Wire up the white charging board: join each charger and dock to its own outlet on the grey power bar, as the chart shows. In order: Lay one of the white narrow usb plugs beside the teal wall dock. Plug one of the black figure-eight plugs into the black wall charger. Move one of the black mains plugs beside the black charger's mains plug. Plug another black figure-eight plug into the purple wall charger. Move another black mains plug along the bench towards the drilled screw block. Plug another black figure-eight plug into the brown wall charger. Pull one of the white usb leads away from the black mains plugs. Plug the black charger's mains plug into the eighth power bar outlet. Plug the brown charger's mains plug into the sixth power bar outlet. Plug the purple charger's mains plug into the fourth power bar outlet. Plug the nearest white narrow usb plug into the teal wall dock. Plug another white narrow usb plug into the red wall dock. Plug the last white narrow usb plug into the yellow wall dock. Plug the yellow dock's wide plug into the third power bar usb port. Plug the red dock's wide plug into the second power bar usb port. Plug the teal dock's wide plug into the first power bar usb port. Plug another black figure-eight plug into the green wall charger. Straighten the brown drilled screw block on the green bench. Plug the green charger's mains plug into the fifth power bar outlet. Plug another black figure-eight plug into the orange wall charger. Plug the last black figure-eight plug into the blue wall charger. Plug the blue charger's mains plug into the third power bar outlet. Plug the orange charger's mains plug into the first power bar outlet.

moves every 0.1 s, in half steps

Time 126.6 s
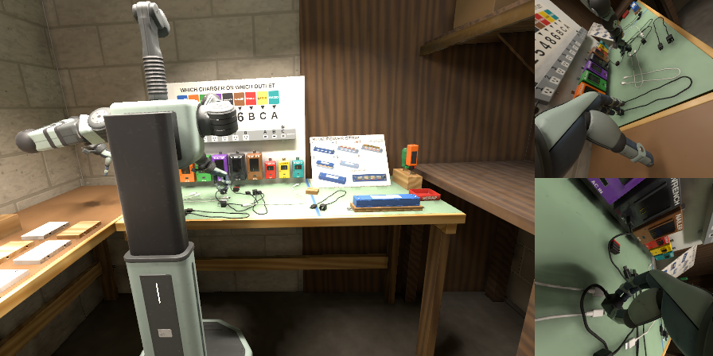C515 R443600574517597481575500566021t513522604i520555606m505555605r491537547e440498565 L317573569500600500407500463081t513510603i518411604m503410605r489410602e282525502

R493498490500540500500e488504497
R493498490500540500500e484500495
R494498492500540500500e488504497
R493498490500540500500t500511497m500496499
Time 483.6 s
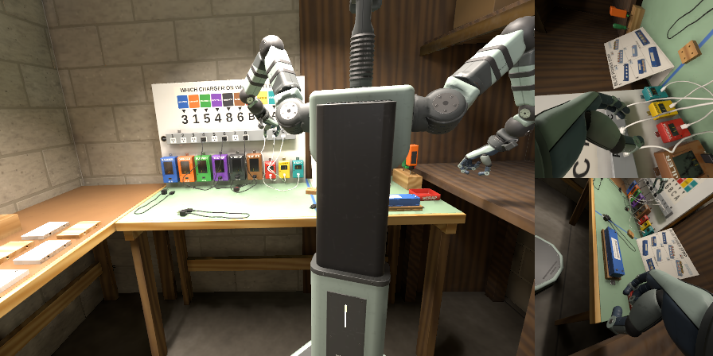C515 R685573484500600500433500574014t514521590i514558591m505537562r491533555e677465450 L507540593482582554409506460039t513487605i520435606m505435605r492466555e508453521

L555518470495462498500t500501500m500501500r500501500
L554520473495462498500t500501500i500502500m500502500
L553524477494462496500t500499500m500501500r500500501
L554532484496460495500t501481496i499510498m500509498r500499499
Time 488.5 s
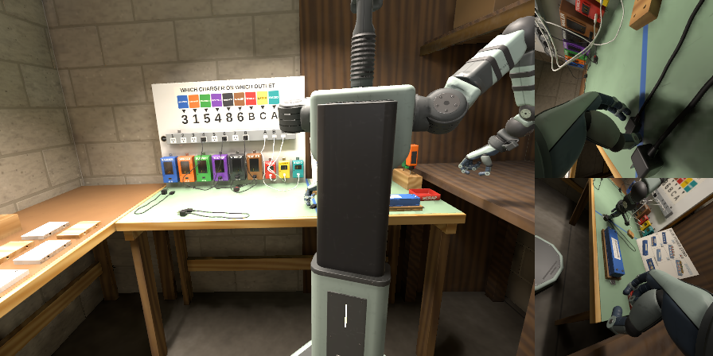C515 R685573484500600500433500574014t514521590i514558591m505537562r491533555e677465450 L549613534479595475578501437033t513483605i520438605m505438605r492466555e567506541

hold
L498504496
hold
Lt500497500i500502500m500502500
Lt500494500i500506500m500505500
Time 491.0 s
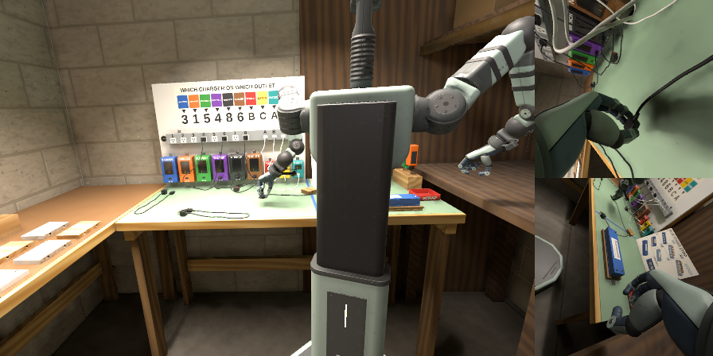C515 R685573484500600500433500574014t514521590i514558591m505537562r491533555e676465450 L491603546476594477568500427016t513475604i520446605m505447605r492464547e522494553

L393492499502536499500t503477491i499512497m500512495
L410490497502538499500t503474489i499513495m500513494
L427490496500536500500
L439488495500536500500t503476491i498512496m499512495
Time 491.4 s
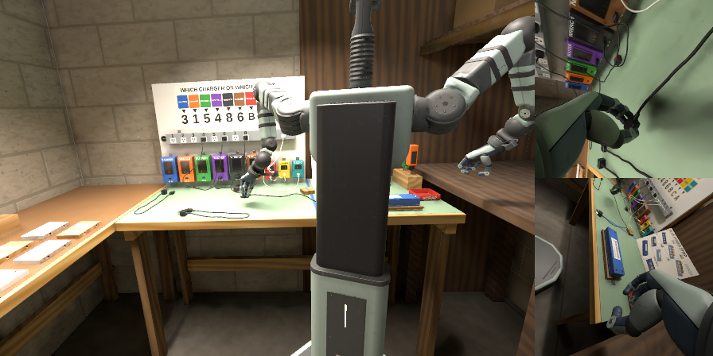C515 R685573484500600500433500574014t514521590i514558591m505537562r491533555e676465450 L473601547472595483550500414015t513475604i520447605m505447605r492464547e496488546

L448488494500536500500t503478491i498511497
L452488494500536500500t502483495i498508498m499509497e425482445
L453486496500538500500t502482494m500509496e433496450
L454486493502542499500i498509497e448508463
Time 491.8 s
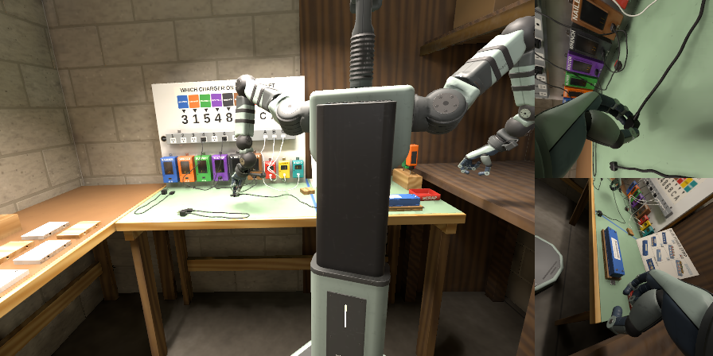C515 R685573484500600500433500574014t514521590i514558591m505537562r491533555e677465450 L461599546469595491525499403016t513475604i520446606m505447605r492464547e480484535

L454484493503544501500e461516475
L455484495503544501500e467516479
L455484495500542500500
L451486492500542500500t501480493
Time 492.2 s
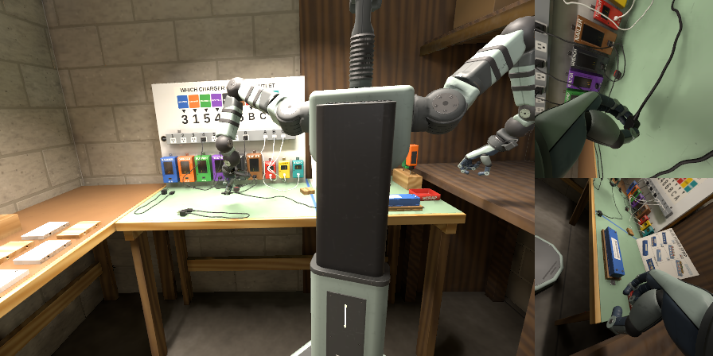C515 R685573484500600500433500574014t514521590i514558591m505537562r491533555e677465450 L451596545467595501495499400016t513475604i519447605m505447605r492464547e474487530

L449486491502540499500
L440486493502538499500
L428488494500536500500m499510496
L430490495500530500500t501482493m499509496
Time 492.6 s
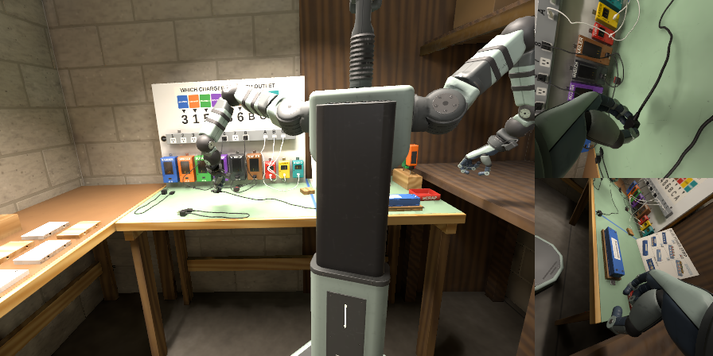C515 R685573484500600500433500574014t514521590i514558591m505537562r491533555e677465450 L439593545469595510468500405016t513475604i519447605m505447605r492464547e468492526

L459494496t502480493m500510496
Li499510497
L502498499501500502500i499509497
Lt501485495i500507498m499507497
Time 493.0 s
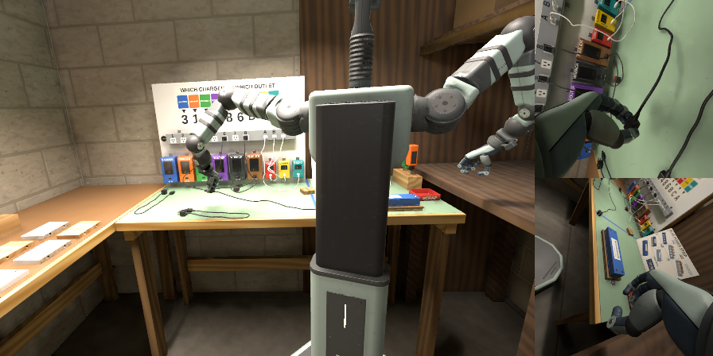C515 R685573484500600500433500574014t514521590i514558591m505537562r491533555e677465450 L434593544470595512461500408016t513475604i519447605m506447605r492464547e466494525

hold
Lt501486496i499506498
hold
L500500496
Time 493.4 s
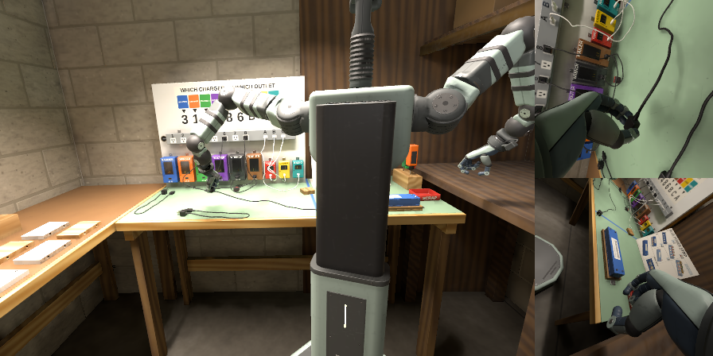C515 R685573484500600500433500574014t514521590i514558591m505537562r491533555e677465450 L434593544470594513461500408016t513475604i520446605m505447605r492464547e466494525

Lt501484495i499507498m500508497
L503498497
Lt501483495
Lt501483494i499508498m500508496
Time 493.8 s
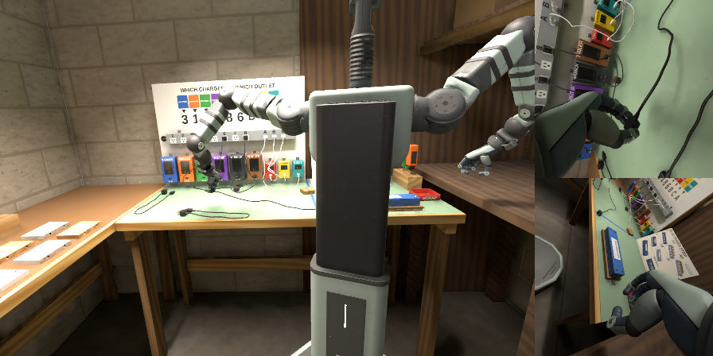C515 R685573484500600500433500574014t514521590i514558591m505537562r491533555e677465450 L434593544470594512461500408016t513475604i519446605m505447605r492464547e466494525

hold
B500504500
B502511502
B504522504
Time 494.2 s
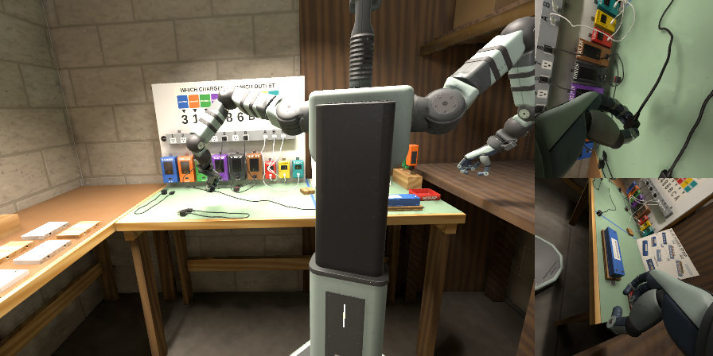C515 R684573485500600500433500574014t514521590i514558591m505537562r491533555e675465451 L433592544469594513461500408016t513475604i519446606m506447605r492464547e464494526

B505532505
B506541506
B508548508
L495502498 B509555509
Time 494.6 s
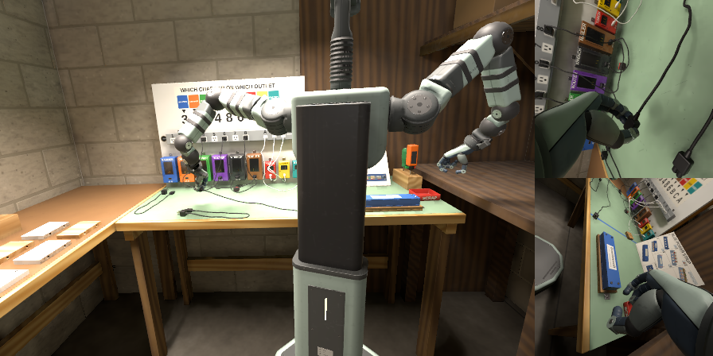C515 R672573494500600500432500573014t514521590i514558591m505537562r491533555e661465462 L420593550469594512463500407016t513475604i519446606m506447605r492464547e449494532

B510559509
B510562509
B510563510
B509562510
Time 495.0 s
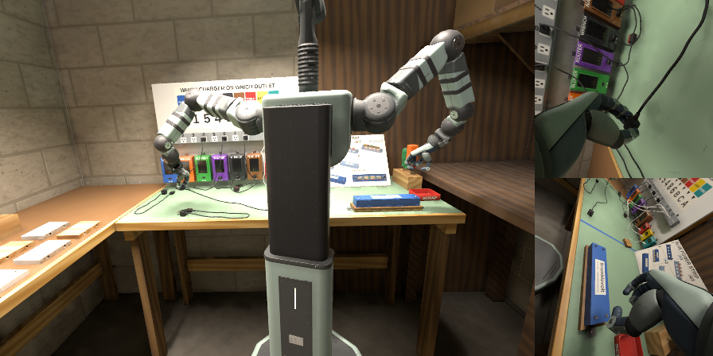C515 R646573513500600500430500571014t514521590i514558591m505537562r491533555e639465478 L392593561469594511465500406016t513475604i519446606m506447605r492464547e425494543

B509560510
B509556509
B508550508
B507543507
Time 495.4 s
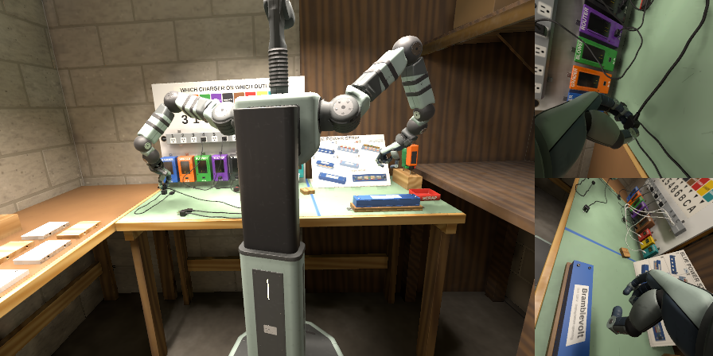C515 R623573527500600500428501569014t514521590i514558591m505537562r491533555e618465492 L368593568469595510468500405016t513475604i519446606m506447605r492464547e402494551

B506534505
B504524504
B502514502
hold
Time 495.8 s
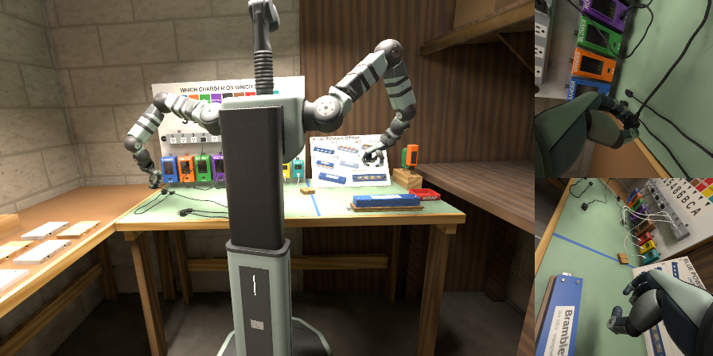C515 R613573534500600499427501568014t514521590i514558591m505537562r491533555e608466499 L358593572469595510469500405016t513475604i519446606m506447605r492464547e391494555

hold
hold
hold
hold
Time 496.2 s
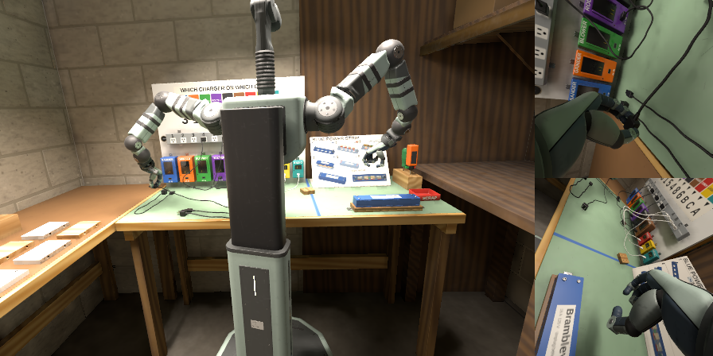C515 R614573533500600500427500568014t514521590i514558591m505537562r491533555e608465499 L358592572469594510469500405016t513475604i519446606m506447605r492464547e391494555

hold
hold
hold
hold
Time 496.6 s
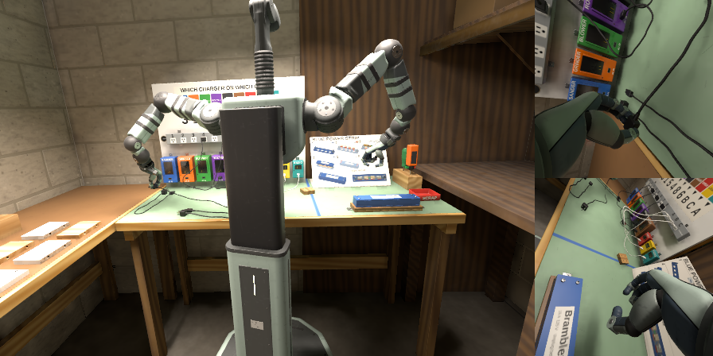C515 R613573534500600500427500568014t514521590i514558591m505537562r491533555e608465499 L358593572469594510469500405016t513475604i519446606m506447605r492464547e391494555

L507500515500516500500
L509504535500532500500m499509496
L510508543500540500500
L512508542500542500500
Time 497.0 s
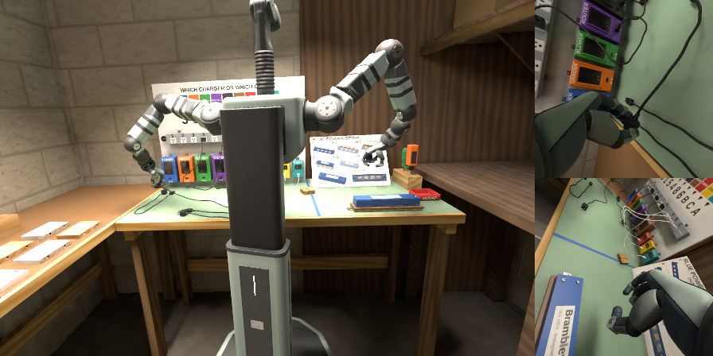C515 R613573534500600500427500568014t514521590i514558591m505537562r491533555e608465499 L359594577471595514456500410016t513475604i519446606m506447605r492464547e391496555

L514506542500540500500
L514504542500540500500
L516504543502540499500
L516506543502540499500
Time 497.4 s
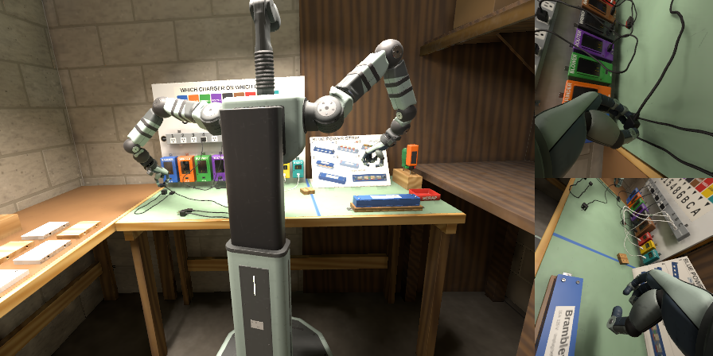C515 R613573534500600500427500568014t514521590i514558591m505537562r491533555e608465499 L362595588477595523429500430016t513475604i519446606m506447605r492464547e389500554

L518506543500540500500t501481494i499509497m499510496
L518506543501540502500t501483494i500508497
L521506544501540502500
L524506543500540500500m500509496
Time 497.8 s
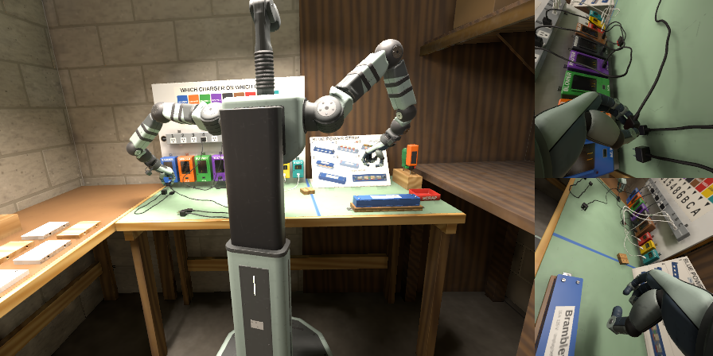C515 R613573534500600500427500568014t514521590i514558591m505537562r491533555e608465499 L366597597484594529412500453016t513475604i520447605m505447605r492464547e388506553

L529504543500540500500
L533502544500540500500t502479492i498509497m499511495
L540502544500540500500
L552502544500538500500t501481494i498508498m499510496
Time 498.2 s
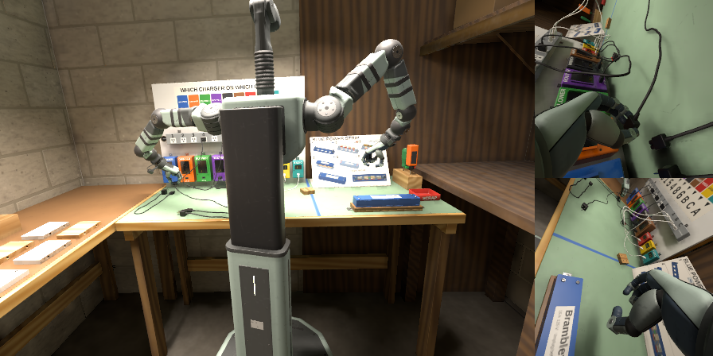C515 R613573534500600500427500568014t514521590i514558591m505537562r491533555e608465499 L373599607494595532402500481016t513475604i520446605m505447605r492464547e387512553

L573500544502536499500i499509498
L595498539502534499500t501481493
L606496529500522500500e541458554
L607492520500512500500t501482494i499508497
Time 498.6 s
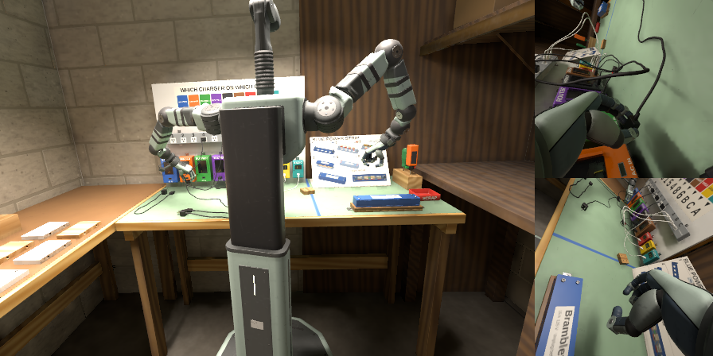C515 R613573534500600500427500568014t514521590i514558591m505537562r491533555e608465499 L391599615501595533400500503016t513475604i520446606m505447605r492464547e393509562

L587492516
L563494513t501484495i499507498m499509496
L534496508
L513498502
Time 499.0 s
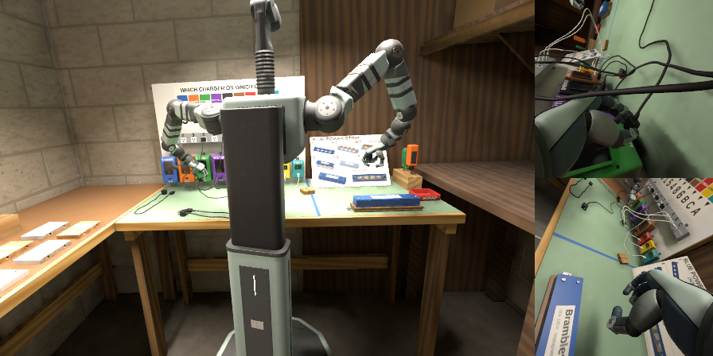C515 R613573534500600500427500568014t514521590i514558591m505537562r491533555e608465499 L405598618502594533400500505016t513475604i520446606m505447605r492464547e399502568

hold
L499498498
hold
hold
hold
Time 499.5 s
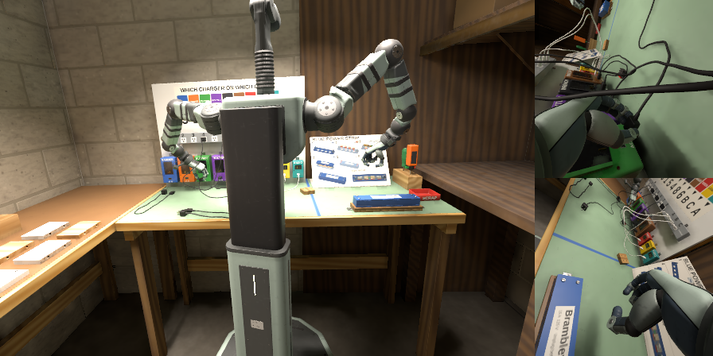C515 R613573534500600500427500568014t514521590i514558591m505537562r491533555e608465499 L405598619502594533400500505016t513475604i520446606m504447605r492464547e399502568

L499496498
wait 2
L501498497
hold
L503498501
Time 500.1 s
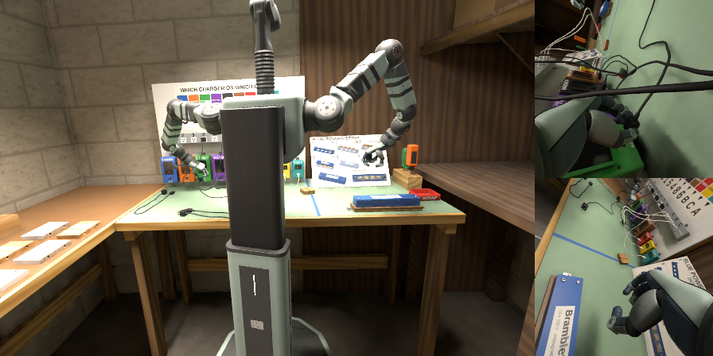C515 R613573534500600500427500568014t514521590i514558591m505537562r491533555e608465499 L405598619502594533400500505016t513475604i520446606m504447605r492464547e399502568

L503500510498502501500
L502500514496502501500
L501500516
L503498516498500501500
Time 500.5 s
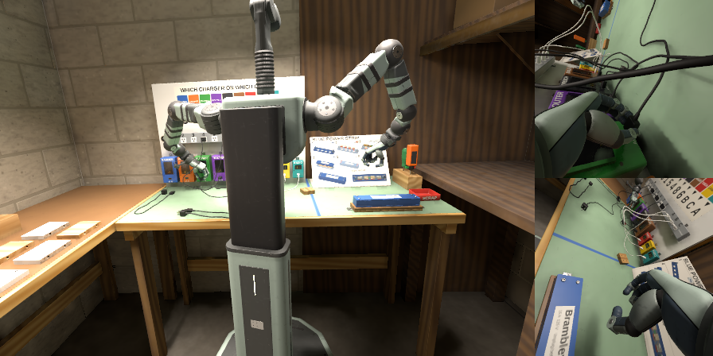C515 R613573534500600500427500568014t514521590i514558591m505537562r491533555e608465499 L406599622502595531400500506016t513475604i520446606m504447605r492464547e400504569

L502498512
L503498510
L503502503
L504502501
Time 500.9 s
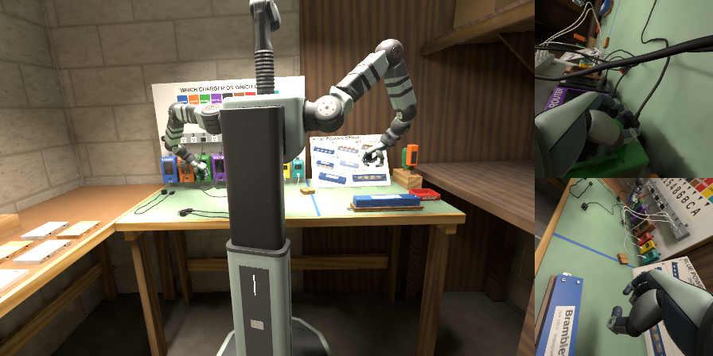C515 R613573534500600500427500568014t514521590i514558591m505537562r491533555e608465499 L406599624502595530400500506016t513475604i520446606m504447605r492464547e400506570

hold
L503500501
L501496504t500482494i498508497
L497494505499500498500t500480493i498510497m500509496
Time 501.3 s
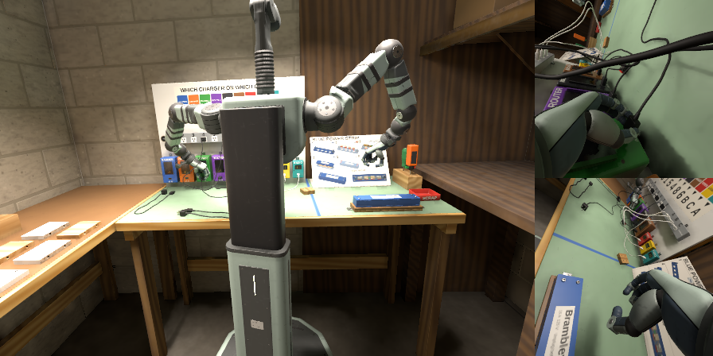C515 R613573534500600500427500568014t514521590i514558591m505537562r491533555e608465499 L406599624502595530400500506016t514475604i520446605m504447604r492464547e400506570

L496494508500500494500t501478492i498511497m500510496
L497496509t501475490i499512496m500512495
L501498510501500504500i499513496
L502498508501500510500t500477490
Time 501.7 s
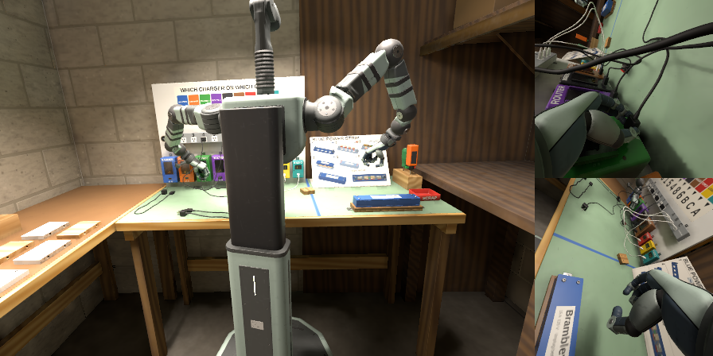C515 R613573533500600500427500568014t514521590i514558591m505537562r491533555e608465499 L406599625502596529400500506015t514474604i520446606m505447605r492464547e400508570

L502498506502500508500t500478491i498512496m500512495
hold
Lt499480492i498511496m499510495
Lm499510496
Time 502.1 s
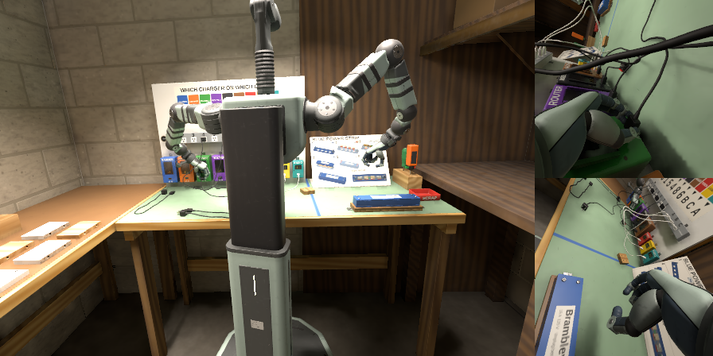C515 R613573533500600500427500568014t514521590i514558591m505537562r491533555e608465499 L406599625500595530400498506015t514475604i520446605m506447605r492464547e401506571

L501498504t499490497i499505499m499505498
L503498501t501500500i500500501m501500500
Lt500501500i500499500
Lm500499500
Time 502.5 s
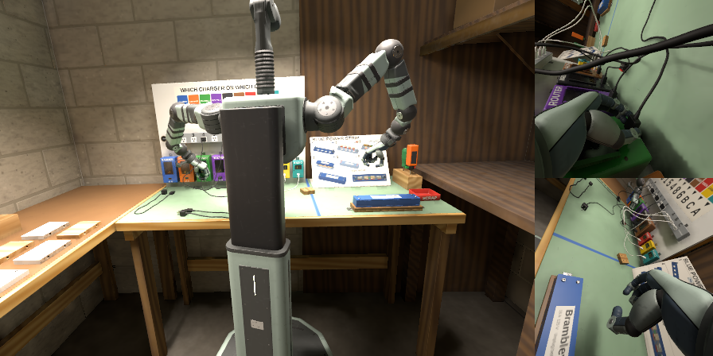C515 R613573534500600500427500568014t514521590i514558591m505537562r491533555e608465499 L406599625500595530400498506019t515477604i520445606m506446605r492464547e401506571

L501500496506500500500t499500500i500499500m500499500
L500502487514500498500t499500500i500499500m500498500
L500504479518500498500t499502500i500497500m500497500
L498504475520500498500m500498500
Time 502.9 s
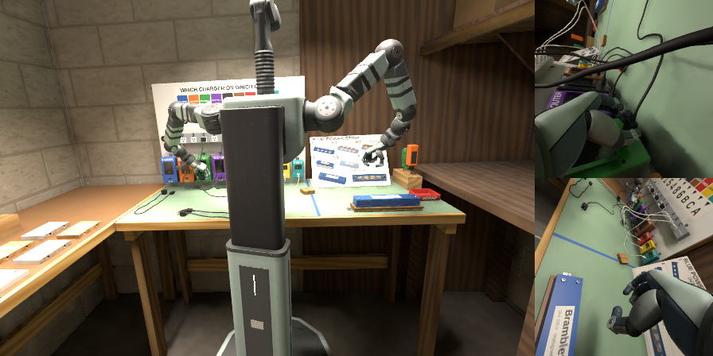C515 R613573534500600500427500568014t514521590i514558591m505537562r491533555e608465499 L406599623501592539400498506022t514478604i520443606m506444605r492464547e400504570

L498504475522500497500
L496504476524500496500r500501503
L496506476522500497500t499500500m499499500r500502505
L498506475522500497500r500502506
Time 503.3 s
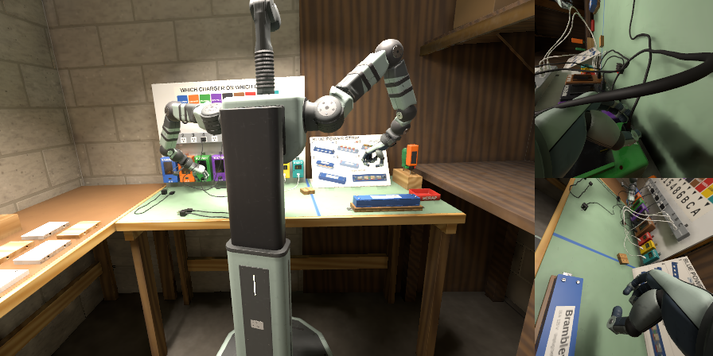C515 R613573534500600500427500568014t514521590i514558591m505537562r491533555e608465499 L406600620502585552400499506024t514479604i520442606m506443605r492465549e397504567

L498504482518500498500
L499500490i500501499r500500503
Lr500500502
Lr500500502
hold
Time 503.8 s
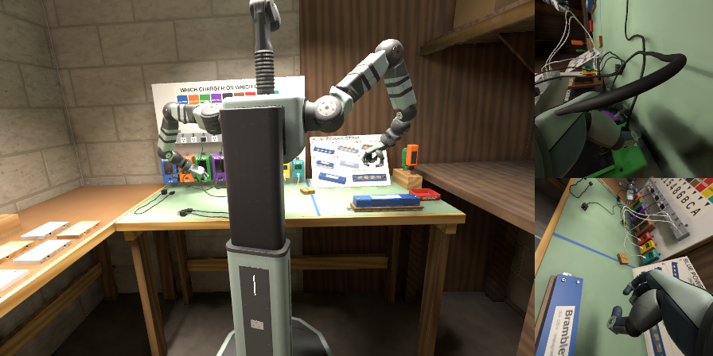C515 R613573534500600500427500568014t514521590i514558591m505537562r491533555e608465499 L405601618503581559400500506024t513479604i520443605m505442605r492466555e396505565

Lt499497500i500502500m500503500
Lt499495500i500503500m500504500
Li500503500m500504500
Lt500496500i500504500m500504500
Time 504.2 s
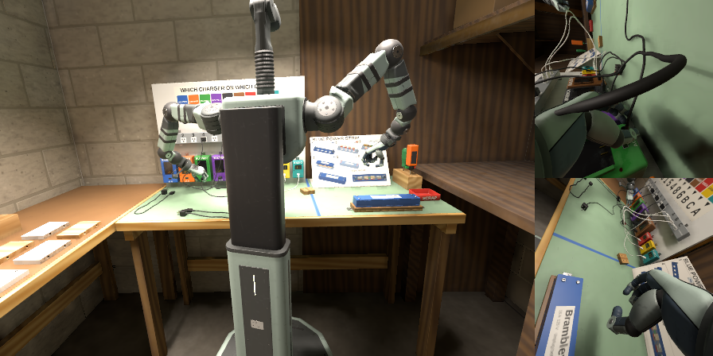C515 R613573534500600500427500568014t514521590i514558591m505537562r491533555e608465499 L405601618503581559400500506016t512475604i520446605m505446605r492466555e396505565

Lt500496500m500504500
Lt500496500i500504500m500504500
L500498500t500496500i500504500m500504500
L501496504t500496500m500504500
